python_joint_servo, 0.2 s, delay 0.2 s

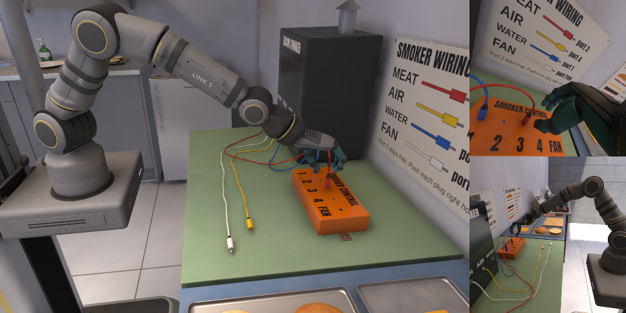R joints 29 31 15 93 1 4 10, 638 -133 116, 32 16 -93, 87 -44 23, 26, tips 13 20 105, 20 58 105, 6 59 105. Torso joints 539. Base. Camera 378 -700 456, 9 88 -46, 99 -11 -3
arm.servo_j([0.506, 0.550, 0.266, 1.623, 0.015, 0.076, 0.171])
arm.gripper.move(0.026)
arm.move_thumb(0.013, 0.020, 0.105)
arm.move_index(0.020, 0.058, 0.105)
arm.move_middle(0.006, 0.059, 0.105)
torso.move(0.539)
base.move(0.000, 0.000, 0.000)

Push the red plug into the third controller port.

arm.servo_j([0.534, 0.762, 0.403, 1.207, -0.158, 0.571, -0.179])
arm.move_thumb(0.012, 0.020, 0.105)
